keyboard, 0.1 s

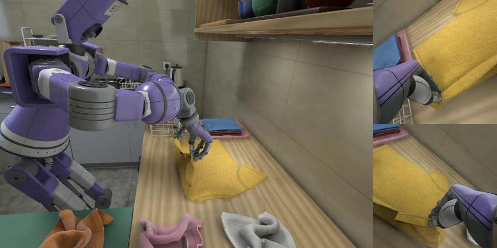R 44 403 682, -22 97 -4, 96 23 18, 0, tips 15 40 126, 22 52 126, 4 50 126, -12 47 122. L -29 472 978, -33 94 -6, -93 -33 -18, 0, tips 16 -40 125, 21 -54 126, 6 -50 125, -12 -47 122. Base. Camera 528, 1 38 92, 100 -4 0

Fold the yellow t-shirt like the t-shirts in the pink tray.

R> d14 f5 w2 j1 L> d5 f2 j1
